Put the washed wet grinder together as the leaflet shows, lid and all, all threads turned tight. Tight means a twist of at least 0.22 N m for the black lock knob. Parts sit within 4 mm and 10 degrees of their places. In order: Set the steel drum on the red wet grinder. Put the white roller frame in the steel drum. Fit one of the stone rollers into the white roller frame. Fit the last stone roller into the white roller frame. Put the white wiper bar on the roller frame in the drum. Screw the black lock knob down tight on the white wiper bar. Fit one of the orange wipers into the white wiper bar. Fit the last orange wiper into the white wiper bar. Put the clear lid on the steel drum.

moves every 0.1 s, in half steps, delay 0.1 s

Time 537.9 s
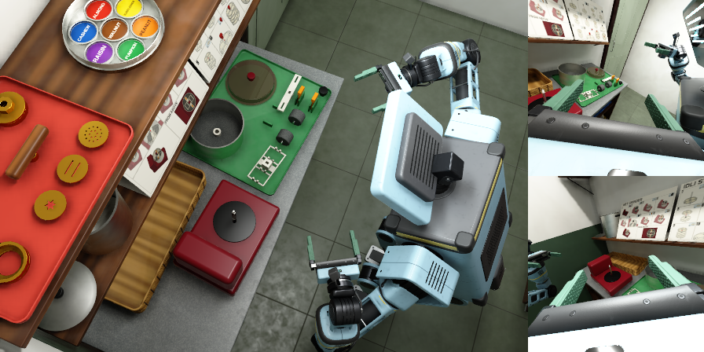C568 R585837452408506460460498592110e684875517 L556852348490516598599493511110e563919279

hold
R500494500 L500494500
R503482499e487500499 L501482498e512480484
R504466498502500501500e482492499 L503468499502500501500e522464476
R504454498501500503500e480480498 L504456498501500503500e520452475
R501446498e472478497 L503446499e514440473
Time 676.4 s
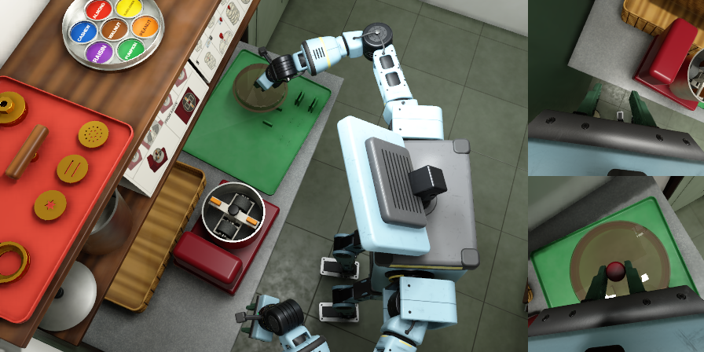C568 R506904504463588529562500578031e600841504 L499876292459591509521500598050e562837223

R505444405500484500500
R500450402500484500500e477486496
R496456397498486499500
R491460397498486499500
R489466398500486500500
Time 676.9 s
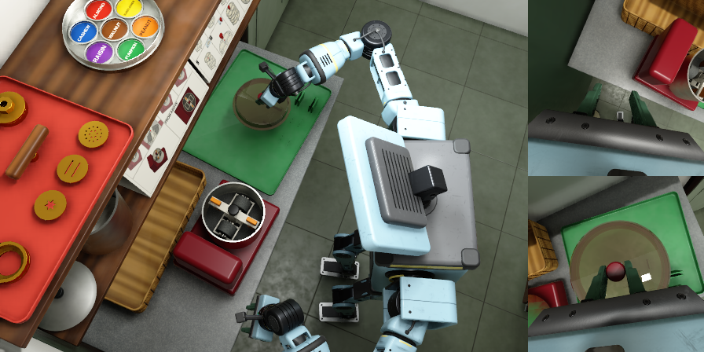C568 R507890478460588524551500586031e597838503 L499876292459591509521500598050e562837223

R485466396500486500500
R487468397500486500500e433482476
R486470394500484500500e429480471
R488474395500484500500e427482466
R486480394500486500500e424484459
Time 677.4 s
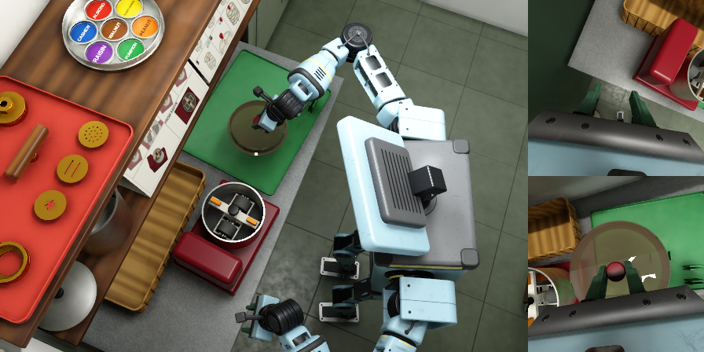C568 R503882449457588518538500592031e580835498 L499876292459591509521500598050e562837223

R486482394500486500500e425484453
R487488392500486500500e425486446
R487494392500486500500e427490443
R487500392498486499500e428494436
R487504392498486499500e431496431
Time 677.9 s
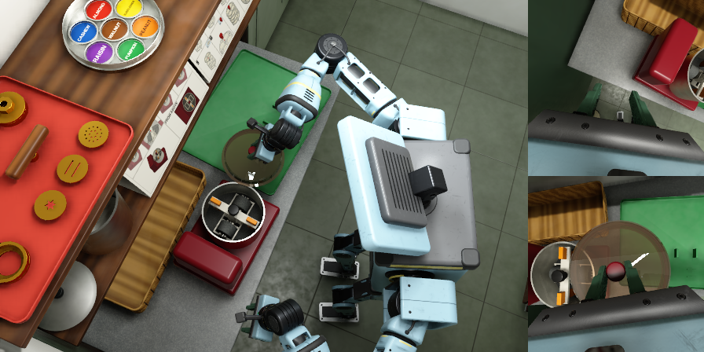C568 R499879420455588512525499597031e558831484 L499876292459591509521500598050e562837223

R487508392499484502500e437498425
R486512394499484502500e442502421
R486516394500486500500e446506419
R488522400500486500500e452510420
R489516417499488502500e465508433
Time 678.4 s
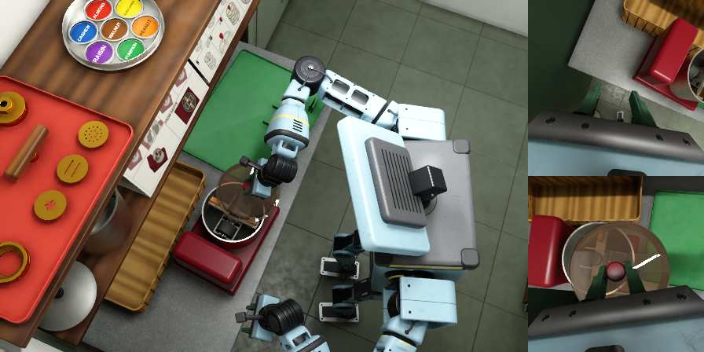C568 R495882390454589506512499599031e541831464 L499876292459591509521500598050e562837223

R494512440499492502500e478506452
R498506468
R501502491500498500500
hold
hold
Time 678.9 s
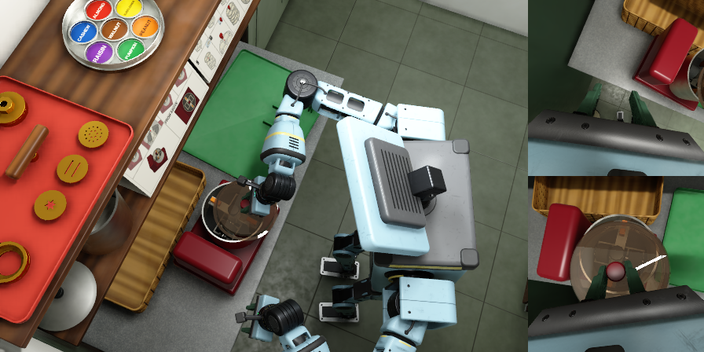C568 R494884379453588503507500600031e535832453 L499876292459591509521500598050e562837223

hold
R473500503
R448500506
R450506505
R467512504
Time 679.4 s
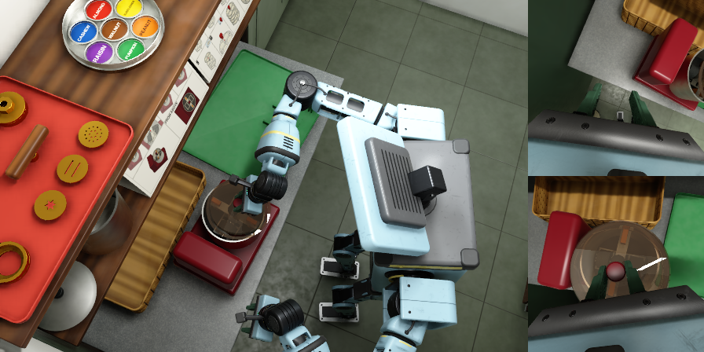C568 R487885380454588503507500600031e535833452 L499876292459591509521500598050e562837223

R485524502
R496532500
R501532498
R500522500
R502518501
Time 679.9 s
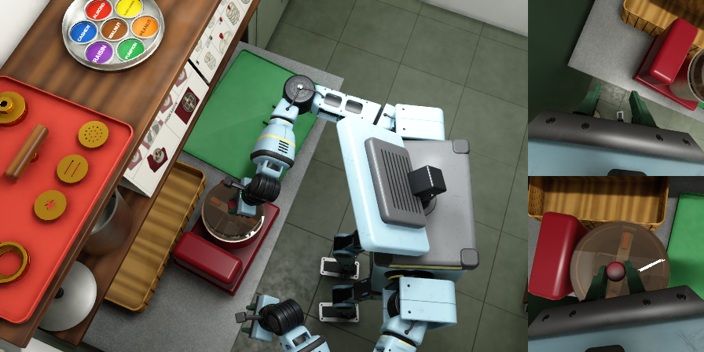C568 R484892380453588503507500600031e534837451 L498876292459591509521500598050e562837223

R502514501
R500508500
hold
hold
R500502500500500500519
hold
